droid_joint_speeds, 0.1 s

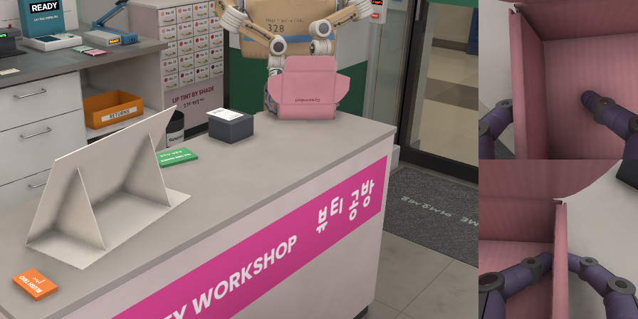R joints 93 1 -119 91 -65 -52 -87, 537 -101 23, 80 -4 -61, -3 -100 3, 3, tips 0 -11 143, 0 8 144. L joints 101 -3 -116 75 -67 -7 -104, 506 91 22, 38 7 -92, -4 -100 -9, 46, tips 0 31 146, 0 -31 147. Torso joints 483. Base. Camera 2619 -375 775, -91 6 -41, 6 100 0

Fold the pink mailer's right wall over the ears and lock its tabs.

[-0.03, -0.10, -0.01, -0.15, -0.10, 0.09, -0.06, 1.00, 0.000, 0.011, -0.010, 0.000, -0.010, -0.020, 0.00, -0.01, 0.00, -0.02, 0.00, 0.01, -0.01, 0.61, 0.000, 0.000, 0.000, 0.000, 0.000, 0.000, -0.001, 0.000, 0.000, 0.00]
